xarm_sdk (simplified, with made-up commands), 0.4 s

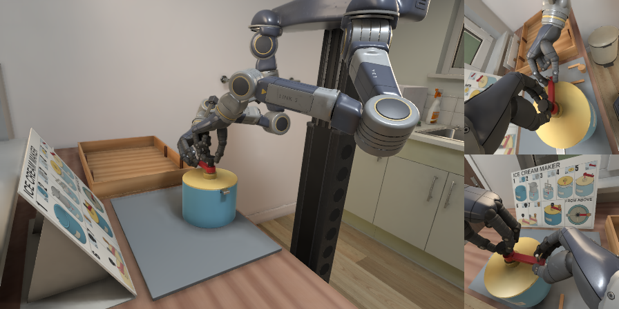R 423 -45 154, 0 77 -64, 100 1 0, 10, tips 16 31 124, 24 57 125, 6 56 125, -10 43 56, -22 42 51. L 420 33 192, 0 1 -100, -37 93 1, 20, tips 15 -29 124, 24 -64 125, 5 -64 124, -10 -40 59, -21 -41 53. Base. Camera 772 688 445, -51 -80 -31, -85 52 5
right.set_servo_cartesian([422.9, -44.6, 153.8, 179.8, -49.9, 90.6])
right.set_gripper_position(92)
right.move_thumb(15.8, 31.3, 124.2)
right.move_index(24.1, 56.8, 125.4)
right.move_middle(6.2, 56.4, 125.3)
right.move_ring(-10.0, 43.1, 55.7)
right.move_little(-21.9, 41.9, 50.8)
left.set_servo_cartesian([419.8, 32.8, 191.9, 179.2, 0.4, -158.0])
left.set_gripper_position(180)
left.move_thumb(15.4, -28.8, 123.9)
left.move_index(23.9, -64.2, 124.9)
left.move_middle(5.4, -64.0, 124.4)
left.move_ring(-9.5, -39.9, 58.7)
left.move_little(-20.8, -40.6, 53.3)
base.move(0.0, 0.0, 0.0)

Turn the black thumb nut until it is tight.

right.set_servo_cartesian([422.9, -44.6, 153.7, 179.8, -49.9, 90.6])
right.set_gripper_position(0)
right.move_thumb(17.3, 46.4, 119.3)
right.move_index(21.9, 48.6, 122.6)
right.move_middle(6.0, 49.3, 122.3)
right.move_ring(-10.2, 43.4, 55.5)
right.move_little(-21.2, 41.1, 51.4)
left.set_servo_cartesian([418.9, 32.0, 190.4, 179.8, -0.4, -206.6])
left.set_gripper_position(48)
left.move_thumb(16.6, -46.6, 117.9)
left.move_index(22.7, -55.6, 122.6)
left.move_middle(5.3, -55.6, 121.4)
left.move_ring(-10.5, -41.7, 56.7)
left.move_little(-21.2, -41.4, 51.9)
base.move(-0.1, 0.0, 0.0)
